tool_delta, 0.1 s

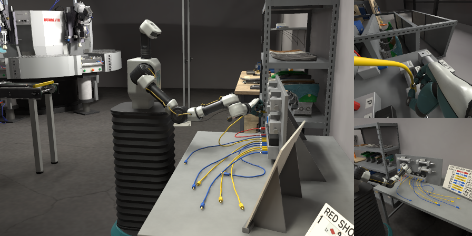R 484 447 2059, 85 48 21, 16 -62 77, 3, tips 18 33 106, 18 58 107, 7 45 63, -11 43 55, -22 42 51. Base. Camera 651, 0 22 97, 100 1 0

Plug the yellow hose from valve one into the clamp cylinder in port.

R499500502500500500497t500506497i501494497m500500500r501500500l501500500 B500500500
